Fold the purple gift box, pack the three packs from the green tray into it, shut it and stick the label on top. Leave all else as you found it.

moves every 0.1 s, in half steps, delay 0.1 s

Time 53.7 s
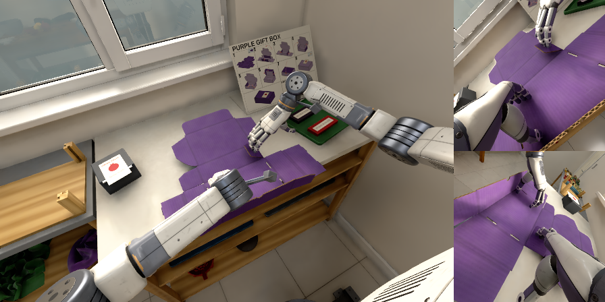C546 R531639383509599504410510458096t515463606i521630607m504630608r488630605l469625583e602602340 L488646335500600501529501404071t513498624i521414626m504409625r488409621l472407608e431596256

R482526503
R492514502r500500499
Rm499501500r500499500
R498504504
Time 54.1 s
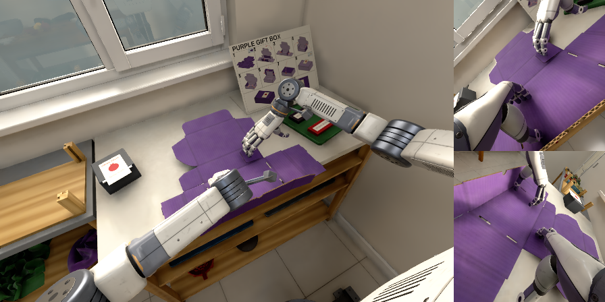C546 R525644383509600504410510458096t515463606i521630607m505630608r487631604l469625583e598603339 L488646335501600501529501404071t514498624i521414626m504409625r488409621l472407608e431596256

R494502504
R470496502502496500500
R444486499504494500500m499500501
R428478506506492500500
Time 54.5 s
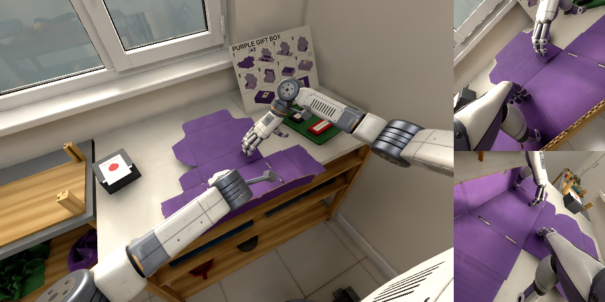C546 R525643383509600504410510458096t515463606i521630607m504631608r487631604l469625583e597602339 L488646335501600501529501404071t513498624i521414626m504409625r488409621l472407608e431596256

R427476514506492500500
R429478518506492502500m501499500
R429484514504492502500
R430498502504492502500
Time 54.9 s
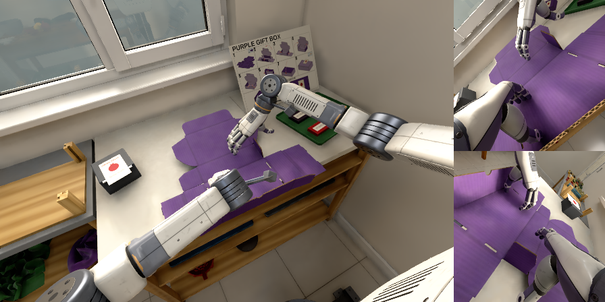C546 R512639384509599508412512453096t515463606i521630607m503631609r487631604l469625583e584597341 L488646335501600501529501404071t514498624i521414626m504409625r488409621l472407608e431596256

R433510490504492500500
R457512488504494500500
R480506497
hold
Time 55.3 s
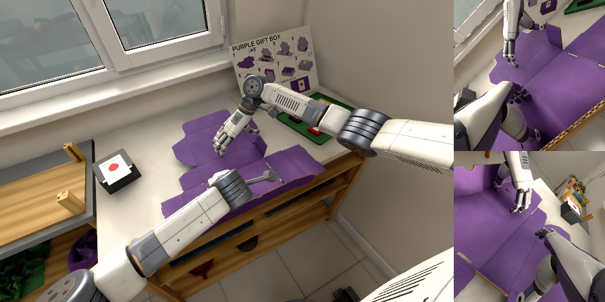C546 R498638383507599512415513449096t515463606i521630607m504630608r487631604l469625583e573593341 L488646335501600501529501404071t514498624i521414626m504409625r488409621l472407608e431596256

hold
hold
hold
R498504504
R496506506
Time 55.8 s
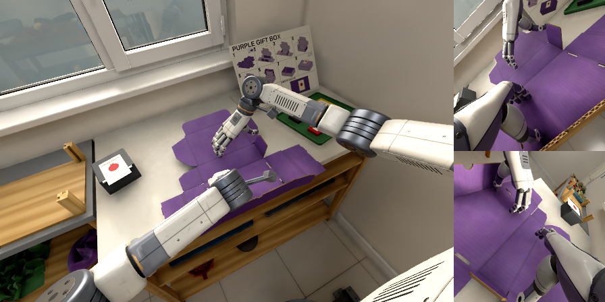C546 R498638383507599513415513448096t515463606i521630607m504630608r487631604l469625583e573593341 L488646335501600501529501404071t514498624i521414626m504409625r488409621l472407608e431596256

hold
R496506506
hold
R498504504
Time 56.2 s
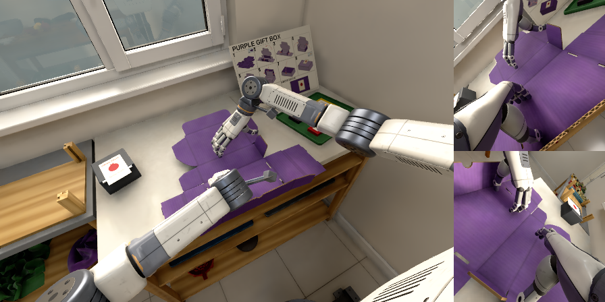C546 R497639384507599513415513448096t515463606i521630607m504630608r487631604l469625583e573593341 L488646335501600501529501404071t514498624i521414626m504409625r488409621l472407608e431596256

hold
R498508504
R502522506498502502500
R504530504496502504500
R508526496
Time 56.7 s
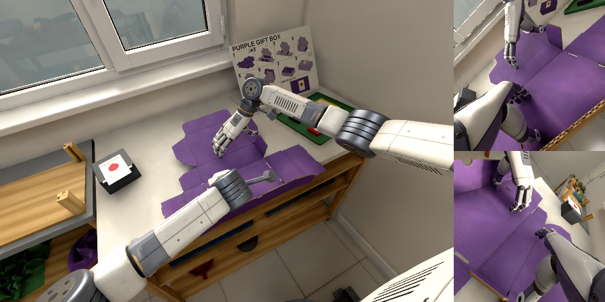C546 R498641384506599512415512449096t515463606i521630607m504630608r487631604l469625583e573593341 L488646335501600501529501404071t514498624i521414626m504409625r488409621l472407608e431596256

R509510485
R512492473502500496500
R518480467504502492500e542516504
R518478463505502490500t501500500e540514504
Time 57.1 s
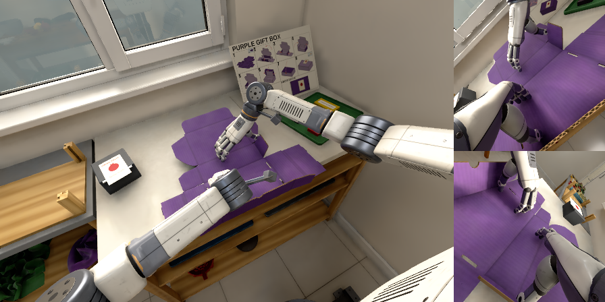C546 R500641380507599512415512449096t514464606i521630607m504630608r487631604l469625583e577597339 L488646335501600501529501404071t514498624i521414626m504410625r488409621l472407608e431596256

R522482461505500490500t502500500
R522490457507500488500
R525498454507500486500t505500500
R525506452507502486500
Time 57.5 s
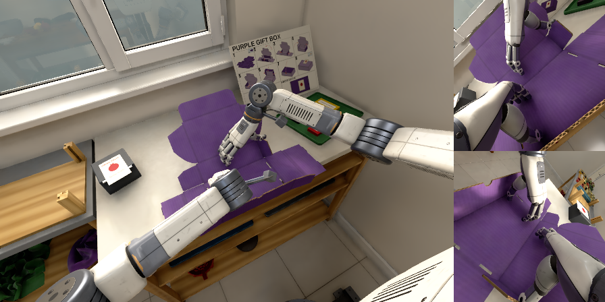C546 R504638373513598516416519450096t511464606i521630607m504630608r487631604l469625583e584600340 L488646335501600501529501404071t514498624i521414626m504410625r488409621l472407608e431596256

R525514452507502486500t507500500
R525522454507502486500t508500500
R522528461507502488500
R518534467505502490500t507501501
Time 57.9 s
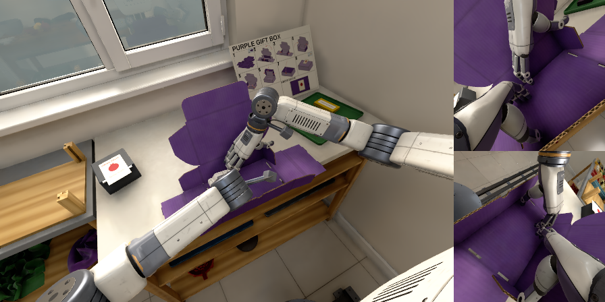C546 R510639363523595522418531451096t513463605i521630607m504630608r487631604l469625583e589603338 L488646335501600501529501404071t514498624i521414626m504409625r488409621l472407608e431596256

R515532475504500492500
R507524488
R504516498t502502502
Rt501502502
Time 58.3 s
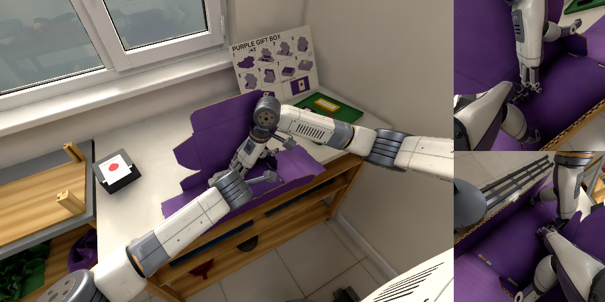C546 R513642358527593525420536453096t518463605i521630607m501630608r487631604l469625583e592606337 L488646335501600501529501404071t514497624i521414626m504409625r488409621l472407608e431596256

Rt500502502m504501501
hold
Rt499502501m504501501 L496524498498500502500
R500520504502500494500 L488504499496514502500
R500528504502500492500t499502501 L478478497494528502500
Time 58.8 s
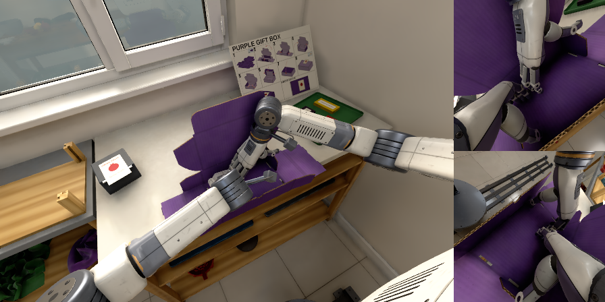C546 R513642358527593525419536453096t517463606i521630607m503630608r487631604l469625583e593606337 L488646335500600501529501404071t514497624i521414626m504409625r488409621l472407608e431596256

R502528504501500490500t499502502m503500501 L465458490496538502500
L459450476498542500500t500501500i500499500
Rt498503502m503501502 L448464463496542500500
Rm503500503 L443478457496540500500
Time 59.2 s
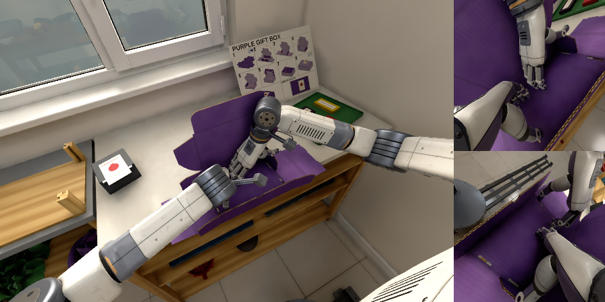C546 R513643358527593525419536453096t517463606i521630607m504630606r487631604l469625583e592606337 L483639332499600498506499400071t515496625i521410626m504410625r488409621l472407608e424588250

Rt498503502 L437488456496540502500e460442424
L435492458496542502500t500506500i500494500m500494501r500495500l500496498
Rt498503502m502501503 L430496464496542500500t500516498i500484498m500484500r500487500l500491496
Rt498503502 L428500470494542500500l500490495
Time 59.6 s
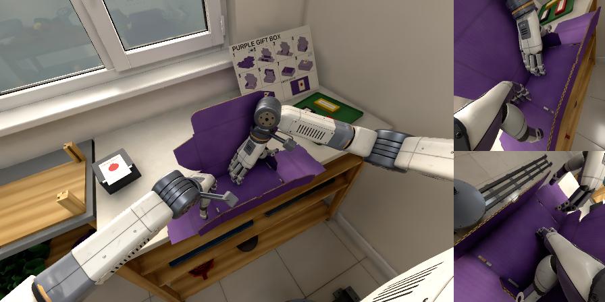C546 R513643358527593525419536454096t516463606i521630607m504630607r487631604l469625583e592606336 L471635323496600497479496402074t515498625i521409626m504409625r488408622l472407608e416577236

Rm502501503 L424500474494542500500i500491499r500492500l500492496
R502528504501498490500t498503503m502501503 L425502478496540502500r500495500
L425502480496540502500t500501500m500499500
Rm502501503 L425502482496542502500
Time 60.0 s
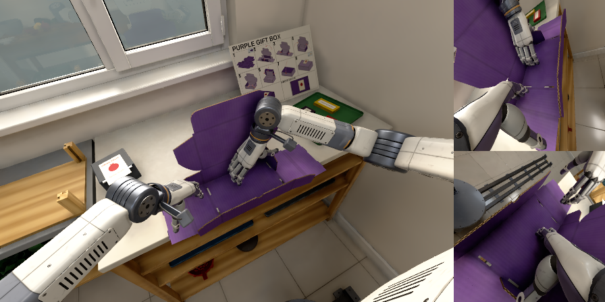C546 R513642358527593525419536454096t515463606i521630607m504630608r487631604l469625583e592606336 L457635316494600495452493412096t515512623i521394624m504394625r488395622l472397603e413570226

R504530504 L424500494496542500500
L422502508496542500500
Rt499503502 L430504534496542500500
Rm502502502 L439506558496542502500
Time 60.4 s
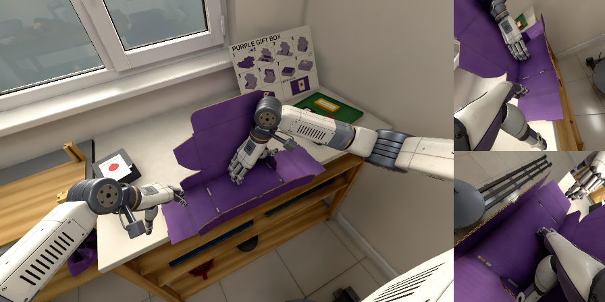C546 R513642358526593525419536454096t515464606i521630607m504630608r487631604l469625583e593606336 L444634314492600495433491426096t515512623i521394624m504394625r488393622l472396602e413569224

L450508575496542502500e514512601
L459508583496540502500
L469508582496530502500
L476508575498518502500
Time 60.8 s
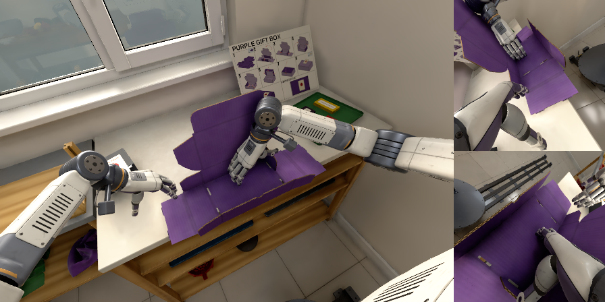C546 R513642358526593525419535454096t515464606i521630607m504630609r487631604l469625583e593606336 L433635325490599495415489449096t515512623i521394624m504394625r488393622l472396602e416571241

Rm501502501 L480510571
L486512569
L521526549
L560540525
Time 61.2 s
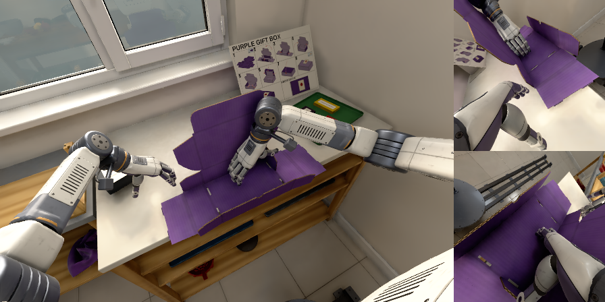C546 R513642358526593525419536454096t515464606i521630607m504630608r487631604l469625583e593606336 L429636340489599495410488459096t515512623i521394624m504394625r488393622l472396602e422573258

L571536480500500498500e490514471
L557520443502500496500e472504435
L548508421504500494500e465498414
L554508421504500492500e471502418
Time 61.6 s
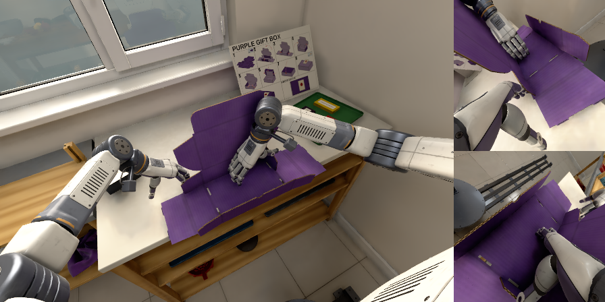C546 R513642358526593525419536454096t515464606i521630607m504631608r487631604l469625583e593606336 L439641340489599495410488459096t515512623i521394624m504394625r487393622l472396602e421576255

L566508436502500492500e480500437
L580508455502500492500e490500461
Rm502503501 L589506487
L591504517
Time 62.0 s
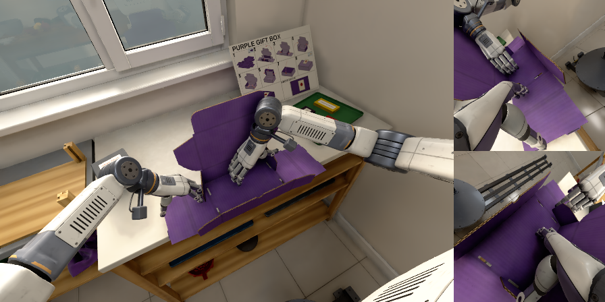C546 R513642358526593525419535454096t515464606i521630607m504630608r487631604l469625583e593606336 L453642324494600498409494458096t515512623i521395624m504394625r488393622l472396602e417576241

L581504541
L563502550
L537502552
L517502545l499498499
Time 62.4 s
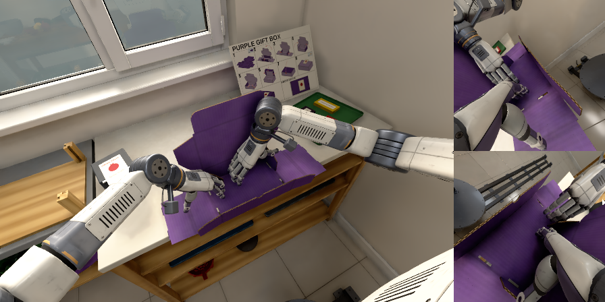C546 R513642358526593525419536454096t515464606i521630607m504630608r487631604l469625583e593606336 L470642329495600498409495458096t515512623i521395624m504394625r488393622l472397603e420578249

L502502530
L497502512
L487502477
L475500443
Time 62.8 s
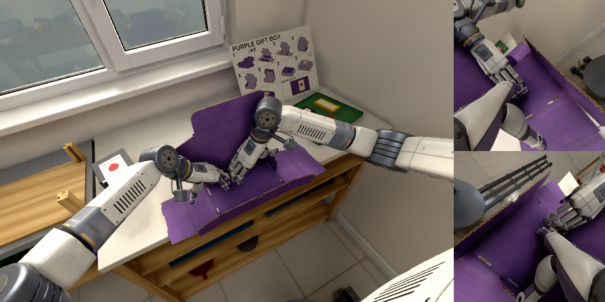C546 R513642358527593525419536454096t515464606i521630607m504630608r487631604l469625583e593606336 L472642335495600498409495459096t515512623i521395624m504394625r488393622l472395602e422579254

Rm501503502 L460492424e467480422
L447482423e467468416
L436480428
L428484434l500501500
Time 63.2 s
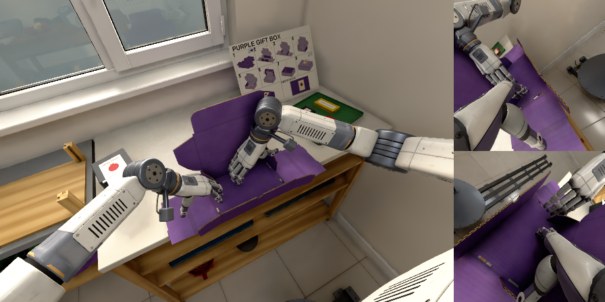C546 R513642358526593525419536454096t515464606i521630607m504630608r487631604l469625583e593606336 L466640321495600499409495458096t515512623i521394624m504394625r488393622l472395602e417575241

L420494438
L419500443
L438506433
L467508422
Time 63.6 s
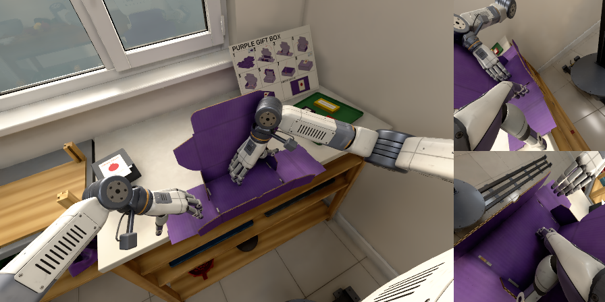C546 R513642358526593525419535454096t515464606i521630607m504631608r487631604l469625583e593606336 L451637308495600499409495458096t515512623i521395624m504394625r488393622l472396602e413571225

L503510414
L525510416
L525510444
L511506477
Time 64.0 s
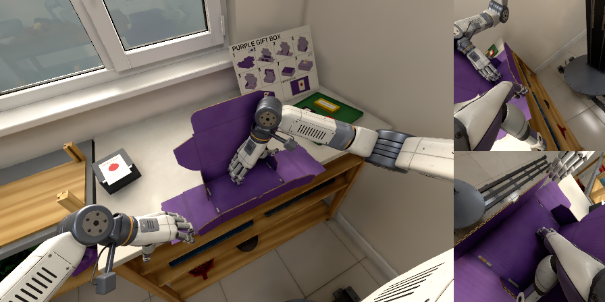C546 R513642358526593525419535454096t515464606i521630607m504630608r487631604l469625583e593606336 L449638294495600499409495458096t515512623i521395624m504394625r488393622l472396602e413567209

Rm502503501
hold
hold
Rt499504503
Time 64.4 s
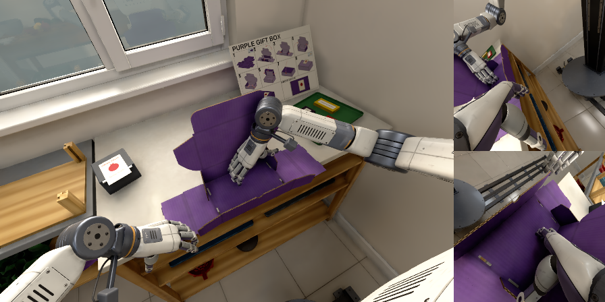C546 R513642358526593525419535454096t515464606i521630607m504630608r487631604l469625583e593606336 L451639288495600498409495459096t515512623i521395624m504394625r488393622l472396602e414566207

hold
Rm502503500 L494504508
L492506508
hold
hold
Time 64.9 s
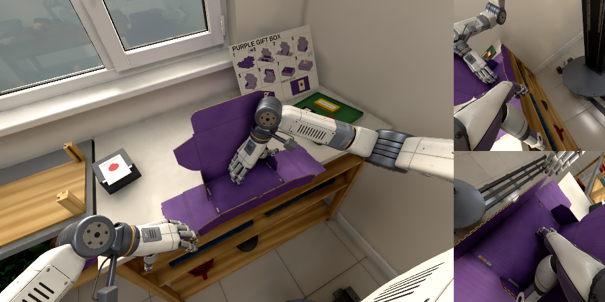C546 R513642358526593525419536454096t515464606i521630607m504631608r487631604l469625583e593606336 L451639289495600498409495458096t515512623i521395624m504394625r488393622l472396602e414566207

hold
L518508473
L543512449
Rt499504503m501503502 L568516462
L574518504e495510524
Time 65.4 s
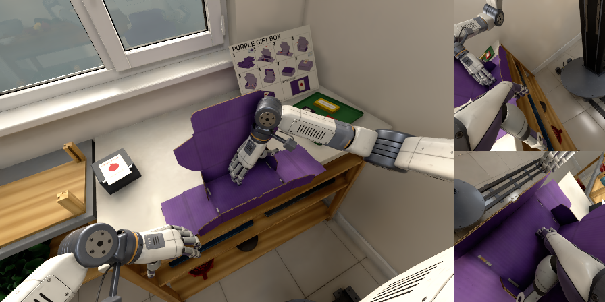C546 R513642358527593525419536454096t515463606i521630607m504631607r487631604l469625583e593606336 L455640284495600498409495458096t515512623i521395624m504394625r488393622l472396602e414565204

L544514542e493520550
Rm502503501 L502508562
L474504568
L468504570l499496498
